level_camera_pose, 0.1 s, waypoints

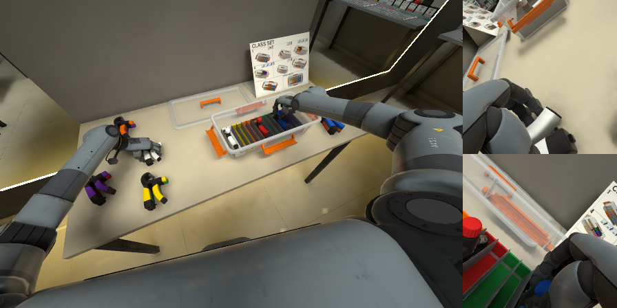R 245 570 637, -6 99 11, -50 -12 85, 14, tips 17 30 124, 25 59 125, 6 62 124, -14 43 56. L -384 633 411, -2 100 2, -82 -1 -57, 54, tips 16 -12 124, 27 -84 125, 6 -79 124, -13 -41 58. Base. Camera 656, 0 83 56, 100 0 0
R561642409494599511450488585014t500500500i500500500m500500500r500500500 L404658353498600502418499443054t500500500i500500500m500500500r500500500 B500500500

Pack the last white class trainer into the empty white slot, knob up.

R562644409495599510450489586001t501508497i500495499m500496498 L404658353498600502419499442039t503468493i499517498m500517495
